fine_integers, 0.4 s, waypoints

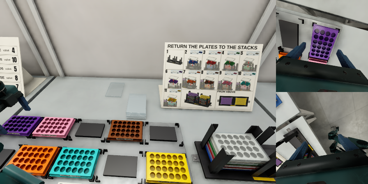R 260 -402 166, 0 1 -100, -100 -5 0, 104. L 248 583 54, -2 0 -100, 95 30 -2, 104. Base. Head 21 39. Camera 110 30 442, 73 27 -62, 35 -94 0
25967,-40226,16600,-22771,21555,42,10363,24764,58265,5437,-18530,-25175,171,10389,0,0,0,3589,6731

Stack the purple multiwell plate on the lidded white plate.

25995,-40247,16606,-22771,21557,44,10363,24733,58412,2870,-18500,-25152,230,10389,-4,-3,0,3589,6731
